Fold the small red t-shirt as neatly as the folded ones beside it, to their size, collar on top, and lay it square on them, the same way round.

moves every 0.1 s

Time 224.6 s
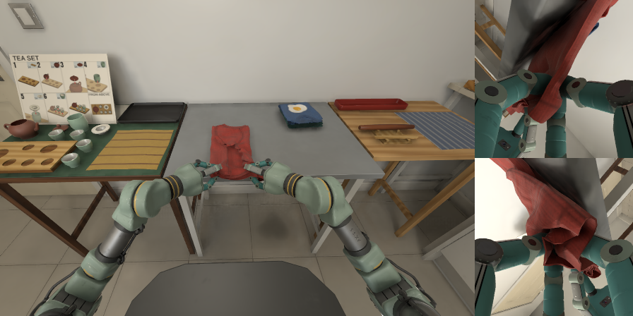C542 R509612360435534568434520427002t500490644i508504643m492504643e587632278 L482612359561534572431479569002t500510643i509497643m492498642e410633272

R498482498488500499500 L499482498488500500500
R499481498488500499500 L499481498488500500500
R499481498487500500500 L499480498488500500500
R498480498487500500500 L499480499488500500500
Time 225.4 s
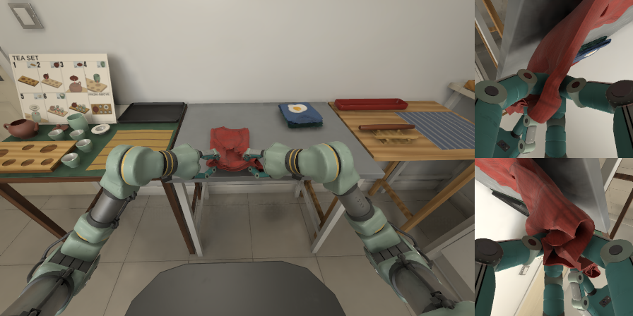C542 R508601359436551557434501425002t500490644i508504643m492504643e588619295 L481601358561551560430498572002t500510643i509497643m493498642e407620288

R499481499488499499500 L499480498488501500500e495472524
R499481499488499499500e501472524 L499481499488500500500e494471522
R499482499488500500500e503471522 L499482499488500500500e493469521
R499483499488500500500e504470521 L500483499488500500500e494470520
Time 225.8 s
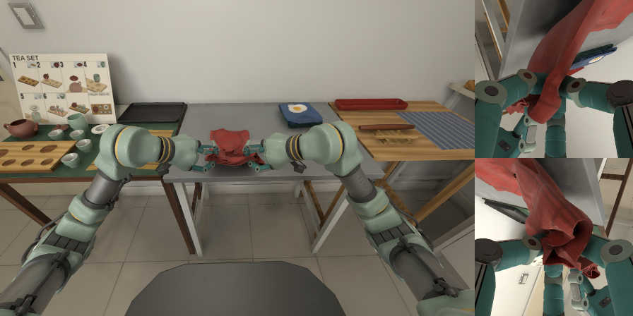C542 R508596359436558550434492425002t500490644i508504643m492504643e588611302 L481596358561558553430508571002t500510643i509497643m493498642e405611295

R499483499488500500500 L500483499488500499500e496473518
R499484499488500500500 L500484500489500499500
R499484499489500500500 L499485500489500499500
R499485500489500500500 L499485500489500500500
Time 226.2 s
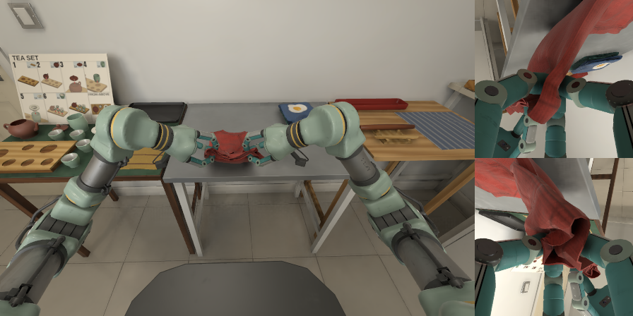C542 R507592358436564542434483427002t500490644i508504643m492504643e589603307 L481592358562564546431517570002t500510643i509497643m493498642e404603300

R499485500490500500500 L500485500489500500500
R499486500490500499500 L500485500490500500500
R499486500490500499500 L500486500489500500500
R499486500489500499500 L499486500490500500500
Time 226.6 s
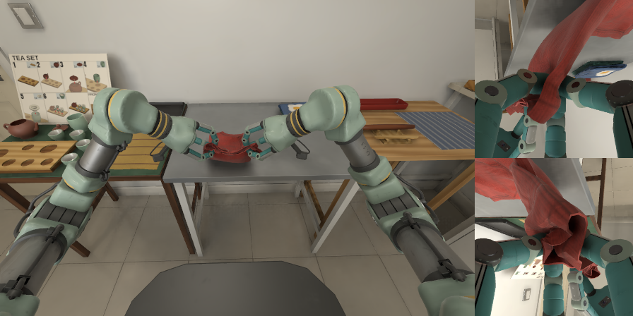C542 R507588358437569535434475429002t500490644i508504643m493504643e587597311 L481588358562569538431525568002t500510643i509497643m493498642e404597304

R499487500489500500500 L499486500489500500500
R499487501489500500500t500521486 L499487501490500500500
R499487501490500500500 L500488501489500500500
R499487501490500500500 L500488501490500499500
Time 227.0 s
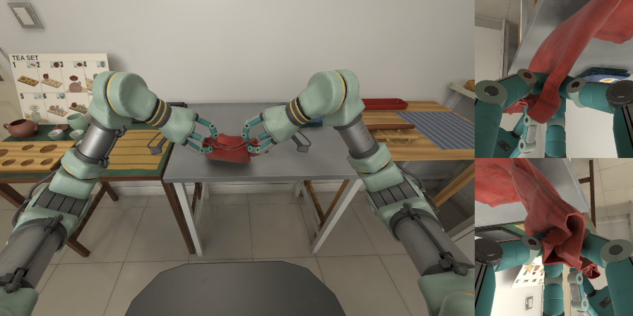C542 R507585359437573527434467432002t500490644i508503643m493504643e586591315 L481585358562573530431532564002t500510643i510497643m493498642e405591308

R499487501490500500500 L500488501489500499500
R499488501489500500500 L499488501490500499500
R499489501489500500500 L499488501489500500500
R499490501490500500500 L499489501490500500500
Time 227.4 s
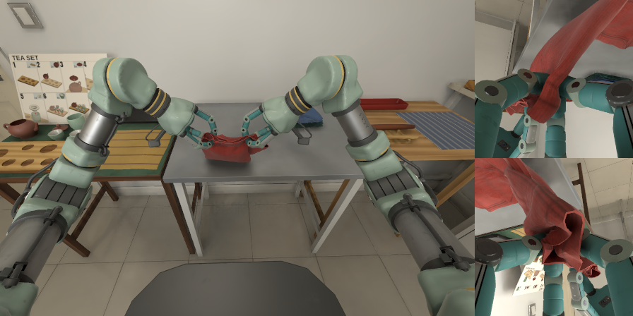C542 R506581359437575518434460436002t500490644i508503643m493504643e584586317 L480582358562575522431540560002t500510643i510497643m493498642e407586310

R499492501493500500500
L500495500496500500500
L500497499
hold
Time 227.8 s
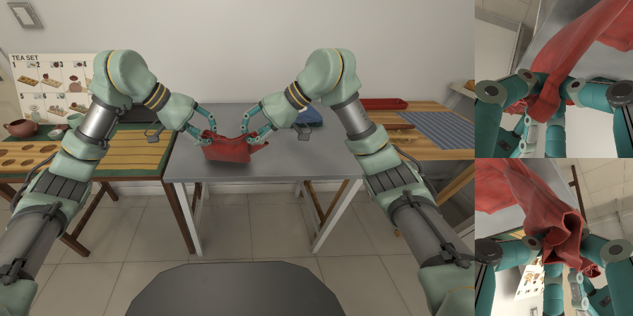C542 R506580360437576515434457438002t500490644i508503643m493504643e583583318 L480580359562576518431543558001t500510643i510497643m493498642e407583312

hold
hold
R500499502496500500500 L500499502497500500500
R499500505493500500500 L499500505493500500500
R498500508490500500500 L499500508490500500500
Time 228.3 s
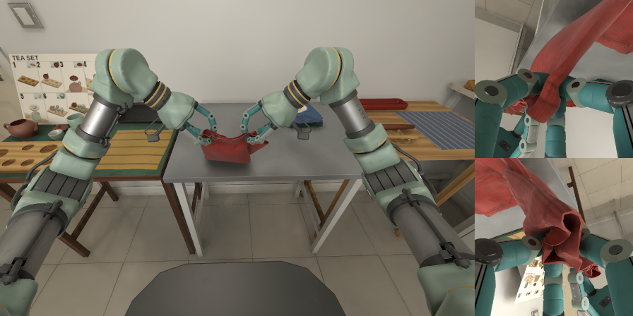C542 R506580360437577511434454440002t500490643i508503643m493504643e582583319 L480580360562577515431545557001t500510643i510497643m493498642e408582312

R498500509490500500500 L498500510489500500500
R498500510489500499500 L498500510489500499500
R498500509489500499500 L498500510489500499500
R498500510489500499500 L499501510489500500500
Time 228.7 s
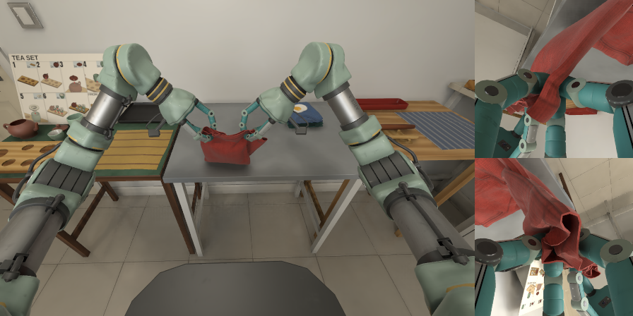C542 R505581363437578502434448446002t500490643i508503643m493504643e579579321 L480581363563577506431552551001t500510643i510497643m493498642e410579314

R498500510489500500500i473486478 L499500510489500500500
R498501510489500500500 L499501510489500500500
R498501510489500500500 L499500510489500500500
R498501510489500500500 L498501510489500500500
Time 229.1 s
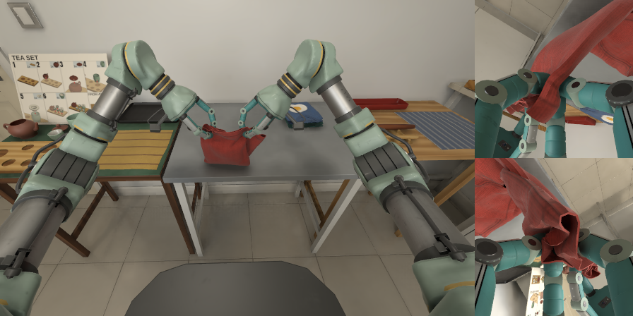C542 R505582367437578493434442452002t500490643i508503643m493504643e576575322 L479582366563578496431558544001t500510643i510497643m493498642e413574316

R498500510489500500500 L499500510489500500500
R498501509489500500500 L499501510489500500500
R498500509490500500500 L499500509490500500500
R499500506 L499500506492500500500
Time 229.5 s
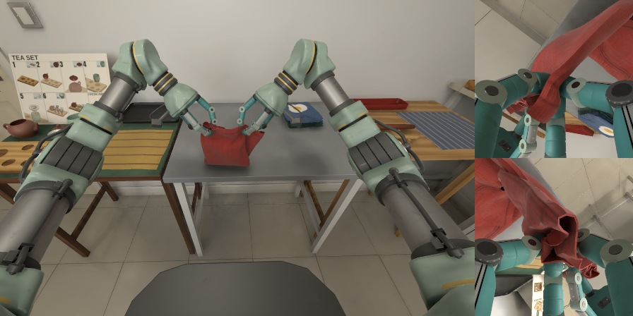C542 R504582370438576483434437459002t500490643i508503643m493504643e572570324 L479582369563576487432563537001t500510643i510497643m493498642e417569318

hold
hold
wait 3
R500499498
L500499498 B501500500
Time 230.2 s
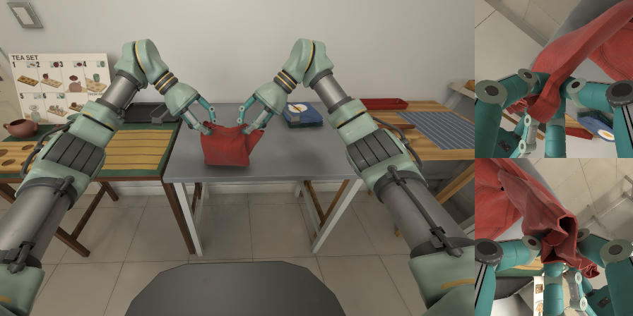C542 R504582370438576482434436460002t500490643i508503643m493504643e570568325 L479582370563576485432564536001t500510643i510497643m493498642e418567319

R500499496 L500499496 B502500500
R501499495 L500499495 B503500500
R501499494499500500500 L500499494 B504500500
R501499492 L501498492 B505500500
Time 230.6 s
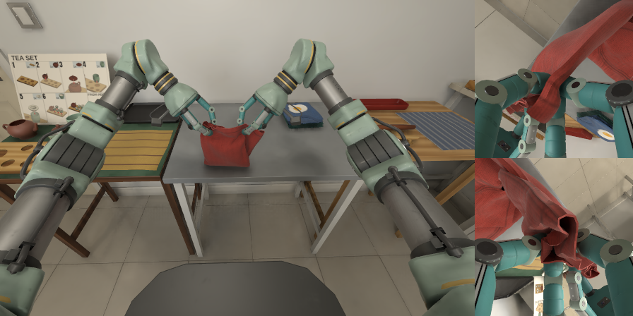C542 R504578368437576483434436461002t500490643i508503643m493504643e571565323 L479578368563576485432564536001t500510643i510497643m493498642e417564318

R500499491 L501498491 B507500500
R500499489 L501499489 B508501500
R500499488 L501499488 B509501500
R501499487 L501500487 B509501500
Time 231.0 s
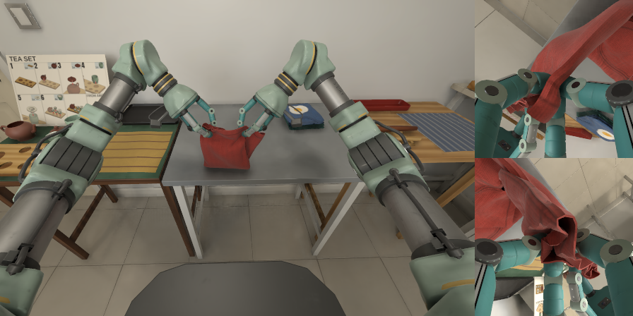C542 R505578365437576482434436461002t500490643i508503643m493504643e572567322 L479578365563576485432564536001t500510643i510497643m493498642e416565317

R501498485 L501498485 B510500500
R502498484 L502498484 B511500500
R501498483 L502499483 B512500500
R501499483e503511497 L501499483 B513500500
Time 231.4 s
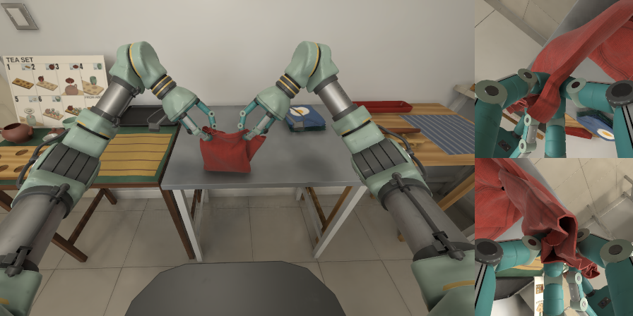C542 R509583364437576482434436461002t500490643i508503643m493504643e579575324 L484583364563576485432563536001t500510643i510497643m493498642e418574319

R501499482e503512497 L501499482e497513496 B514501500
R501499480 L501498480 B515501500
R502499480 L501499479 B515501500
R501499478 L501498478 B516500500
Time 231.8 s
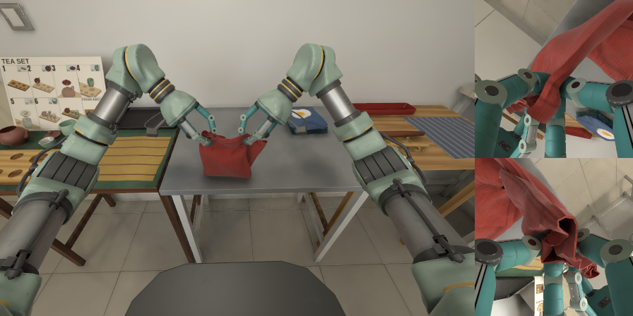C542 R502579354438576481434436460002t500490643i508503643m493504643e574575319 L477579353563576486431564535001t500510643i510497643m493498642e410574311

R502498477 L502499477 B516501500
R502498476 L502498477 B517501499
R501499477 L502499477 B517501499
R501499476 L501499476 B518500500
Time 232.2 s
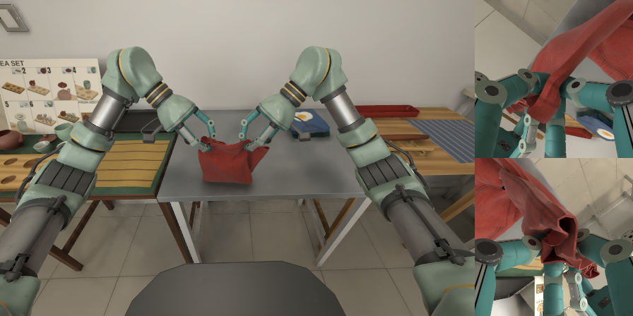C543 R506581348437576482434436461002t500490643i508503643m493504643e579580318 L480581348563576485432563536001t500510643i510497643m493498642e410579312

R502499476 L502499476 B518500500
R502499475 L502499475 B519501500
R502498475 L502499475 B519501500
R501499475 L501498475 B519501500
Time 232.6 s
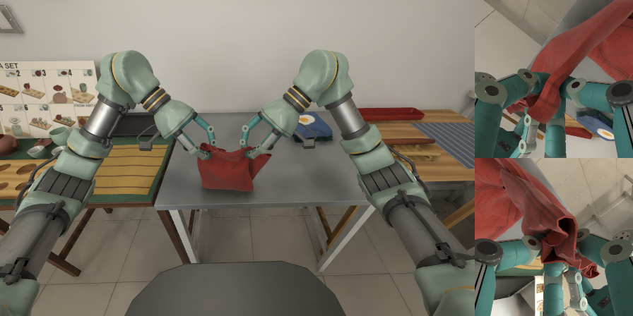C542 R503580343438576482434436460002t500490643i508503643m493504643e578583318 L478580342563576486431563536001t500510643i510497643m493498642e406582311

R501499474 L501499475 B518500500
R502499474 L502498474 B518501500
R503498474 L503499474 B519501500
R502499475 L502499474 B519501500
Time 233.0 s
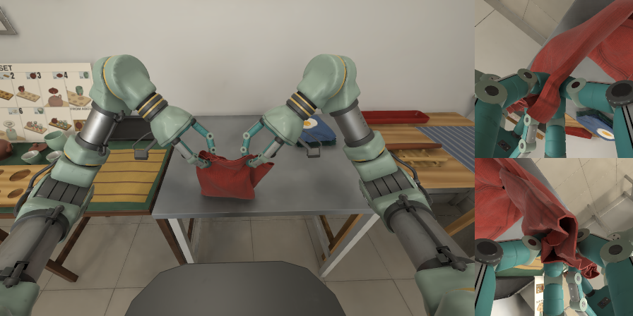C541 R507580342437576482434436461002t500490643i508503643m493504643e583585323 L482579341563576486431563536001t500510643i510497643m493498642e408584316

R501499476e500510496 L501499475 B518500500
R502499476e499510496 L502499476e502512496 B518501500
R502498475 L502498475 B518501500
R502499475 L502498476 B518501500
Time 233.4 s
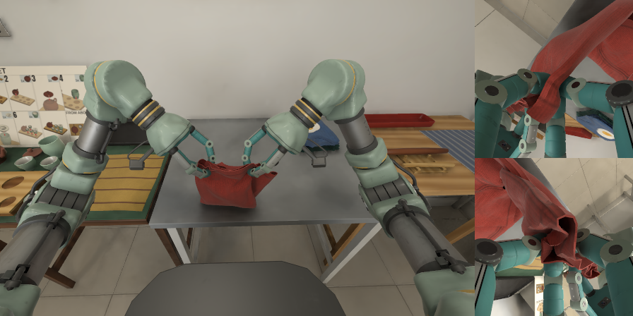C541 R507578330437576482434436461002t500490643i508503643m493504643e582586317 L482578329563576485432563536001t500510643i510497643m493498642e408585311

R501499477 L501499477 B517500500
R502499477 L502499477 B516501500
R502499478 L502499478 B515501500
R501499478 L501498479 B515501500
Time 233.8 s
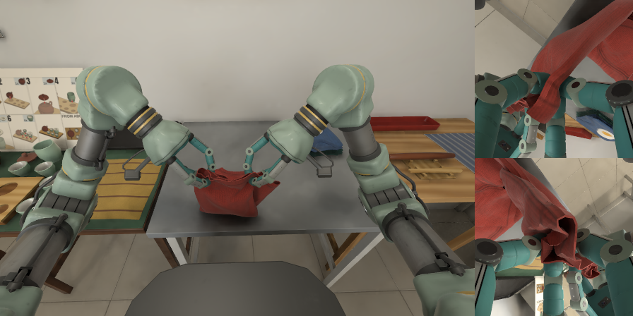C542 R508578319438576481434436460002t500490643i508503643m493504643e583589312 L483578318563576486431563535001t500510643i510497643m493498642e409588305

R500499479 L501499480 B515500499
R501499481 L501499481 B514500500
R502499483 L502499482 B513500500
R502498483 L501498482 B512501500
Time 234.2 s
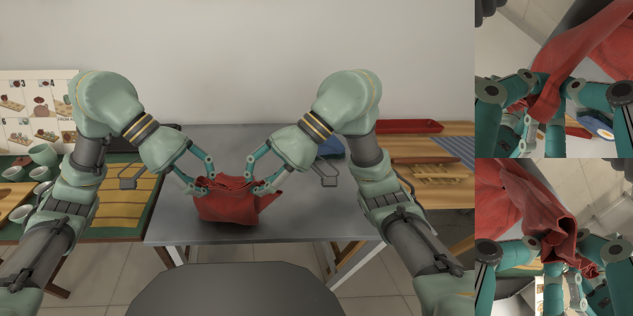C542 R509580320438576482434436461002t500490643i508503643m493504643e583593318 L484580320563576485431563536001t500510643i510497643m493498642e410592312

R501498483 L501498483 B511501499
R500499485 L501499485 B510501500
R500499486 L501499486 B509500500
R501499488 L501499488 B508500500
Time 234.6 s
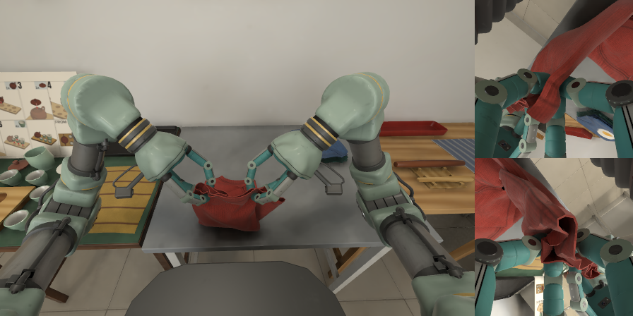C542 R508578313438576482434436461002t500490643i508503643m493504643e582591315 L483578312563576486431563536001t500510643i510497643m493498642e410591308

R501499489 L501499489 B507500500
R501498490 L501498490 B506500500
R500498491 L501499491 B505500500
R500498493 L500499493 B504500500
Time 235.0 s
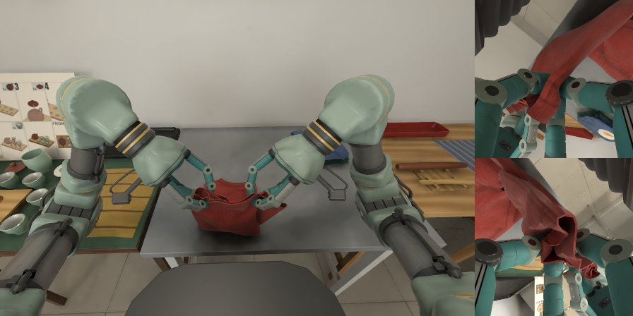C542 R508579309437576482433436461002t500490643i508503643m493504643e580593313 L482579309563576485432563536001t500510643i510497643m493498642e409592309

R500499495 L500499495 B503500500
R500499496 L500499496 B502500500
hold
hold
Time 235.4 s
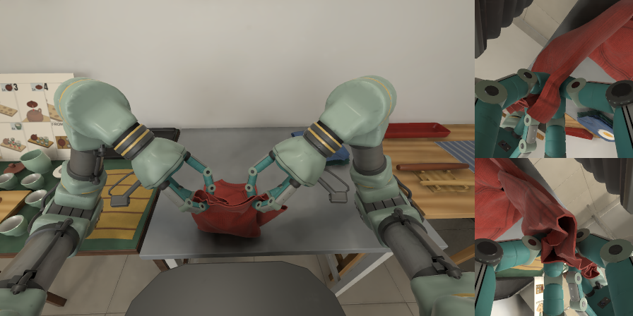C542 R508579308437576482433436461002t500490643i508503643m493504643e580593313 L482579308563576485432563536001t500510643i510497643m493498642e409593309

hold
hold
hold
hold
Le489493498
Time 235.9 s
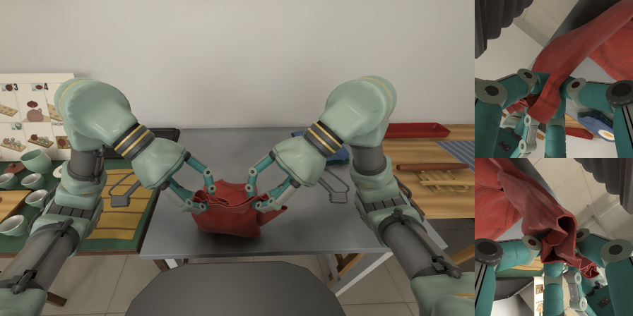C542 R508579308437576482434436461002t500490643i508503643m493504643e580593313 L483579308563576485432564536001t500510643i510497643m493498642e409593309

Le479486496
Le471479495
Le468475494
Le467472493
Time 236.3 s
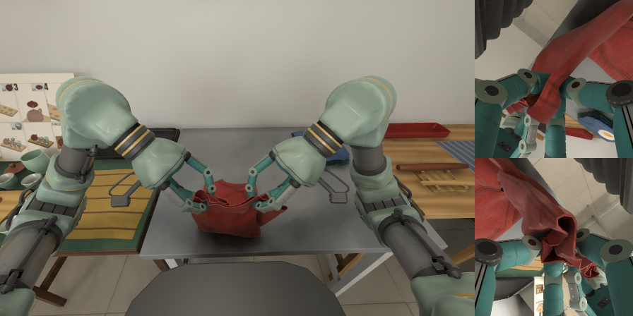C542 R508579308437576482433436461002t500490643i508503643m493504643e580593313 L483579308563577485432563537001t500510643i510497643m493498642e403588308

Le467469492
Le468467491
Le471469491
hold
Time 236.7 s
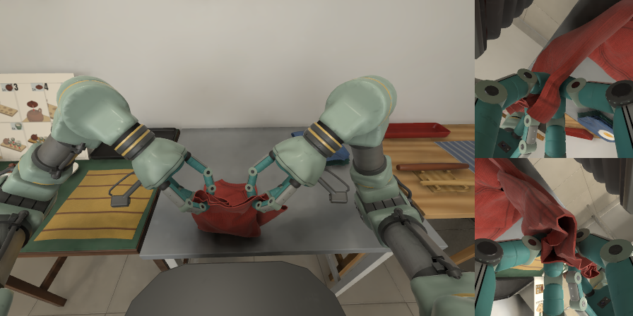C542 R508579308437576482433436461002t500490643i508503643m493504643e580593313 L483579308563576485432563537001t500510643i510497643m493498642e393578305

hold
hold
hold
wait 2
Re510494499
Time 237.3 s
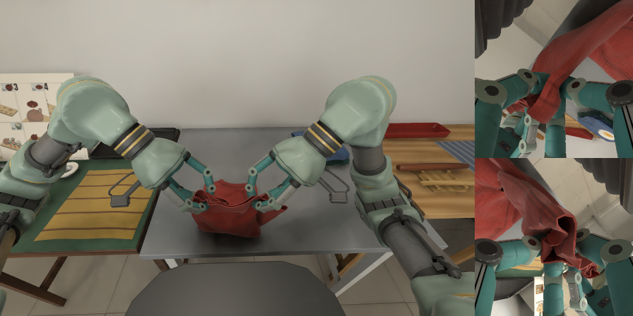C542 R508579308437576482433436461002t500490643i508503643m493504643e580593313 L482579308563576485432564536001t500510643i510497643m493498642e391575305

Re520488498
Re529481497
Re533476496
Re533473496
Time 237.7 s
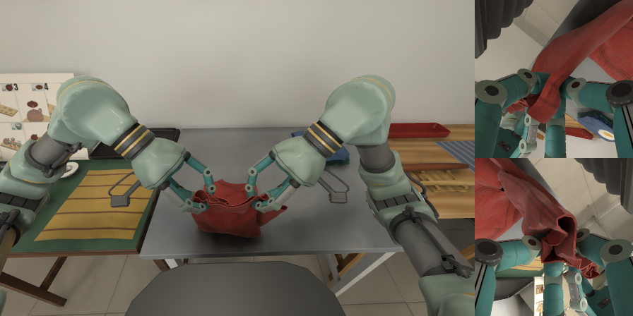C542 R508579308438576482433436461002t500490643i508503643m493504643e587589313 L483579308563576485432564536001t500510643i510497643m493498642e391575305

Re534470495
Re533468494
Re529469494
hold
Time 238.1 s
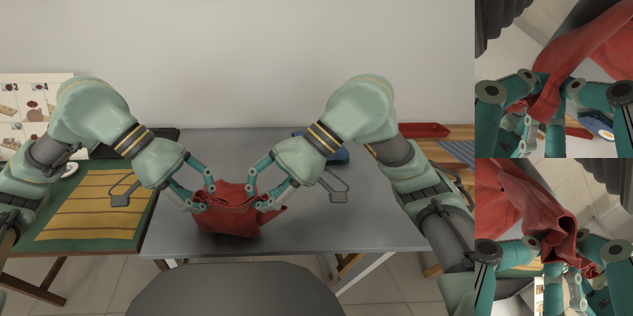C542 R508579308438576482433436461002t500490643i508503643m493504643e597579311 L482579308563576485432564536001t500510643i510497643m493498642e391575305

hold
hold
hold
hold
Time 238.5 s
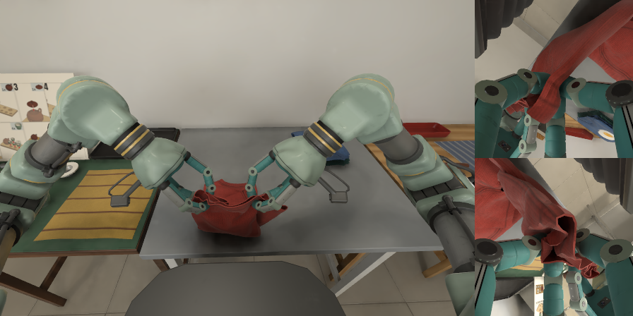C542 R508579308437576482433436461002t500490643i508503643m493504643e599576311 L482579308563576485432564536001t500510643i510497643m493498642e391575305

R500500505497500500500 L500500505497500500500
R499502512494500500500 L499502512494500500500
R499504518491500500500 L499503518491500500500
R498505521490500500500 L499505521490500500500
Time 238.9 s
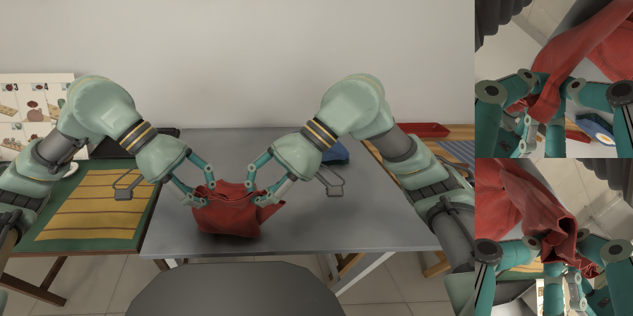C542 R507580312437575477434434465002t500490643i508503643m493504643e599577311 L482580311563575480432566533001t500510643i510497643m493498642e391575305

R498506521490500500500 L499506521490500500500
R498506521490500500500 L499506520490499499500
R499507520490500499500 L499507520490499499500
R499508519490500499500 L499508519490499499500
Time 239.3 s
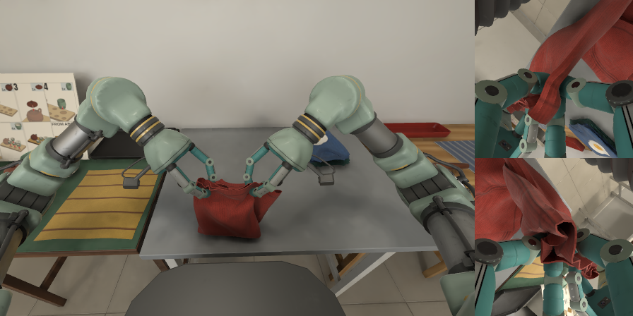C542 R507582318438572469433431473002t500490643i508503643m493504643e597578311 L482582318564572472432569525001t500510643i510497643m493498642e392576306

R498508519490500499500 L499508519490500500500
R498509519490500500500 L499509519490500500500
R499509519490500500500 L499509519490500500500
R499510518490501500500 L499510518489499500500
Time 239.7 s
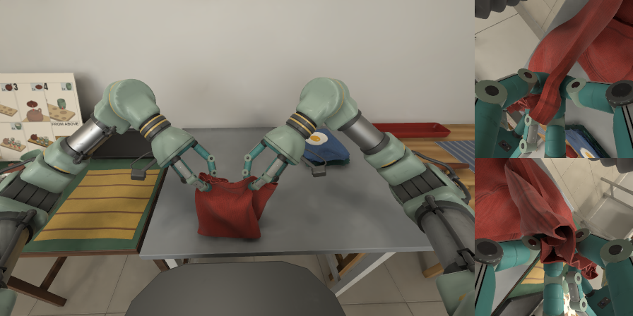C542 R507585324438568461433428480002t500490643i508503643m493504643e594578313 L482585324564568464432572517001t500510643i510497643m493498642e395577307

R499512518490501500500 L499511518489499500500
R499513518489501500500 L500513518489500500500
R499515518489500500500 L500514518489500500500
R499515518489500499500 L500516518489500500500
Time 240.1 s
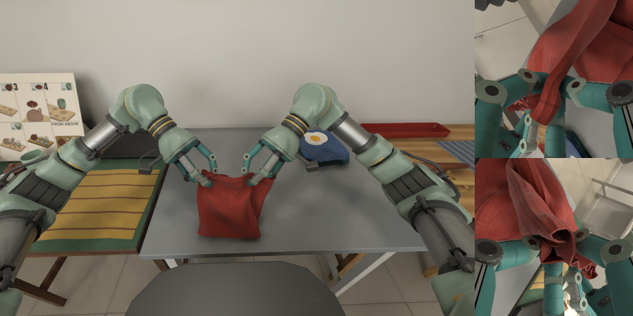C542 R506589330438563454433426489002t500490643i508503643m493504643e592579314 L482589329564564457432573508001t500510643i510497643m493498642e398578308

R498516518489500499500 L500516518489500500500
R498517517489500499500 L500517517489500500500
R499518516489500500500 L499517516489500500500
R499517514489500500500 L500518514489500500500
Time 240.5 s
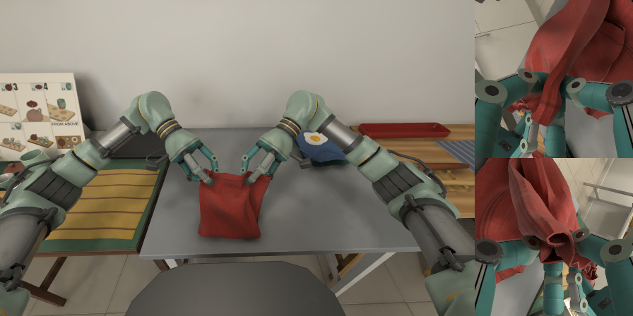C542 R506594335438558446433426498002t500490643i508503643m493503643e588580315 L482594335564558449433574499001t500510643i510497643m493498642e402578310

R500517512490500500500 L500517512490499500500
R499516511490501499500 L500517510490499500500
R499515509491500499500 L500516509491499500500
R500515508492500499500 L499515508492500500500
